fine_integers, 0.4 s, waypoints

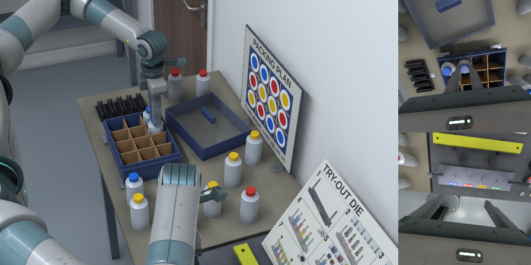R 417 -315 216, 0 0 -100, 0 -100 0, 128. L 523 332 114, 0 0 -100, 5 -100 0, 25. Base. Camera 210 -1056 1228, 24 73 -64, 95 -30 1
41676,-31477,21584,-31408,5,39,12800,52294,33193,11369,-31383,-716,11,2470,0,0,0

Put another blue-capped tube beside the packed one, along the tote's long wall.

41699,-31474,21579,-31410,5,40,12800,52339,33206,11445,-31387,-714,13,4170,1,11,0
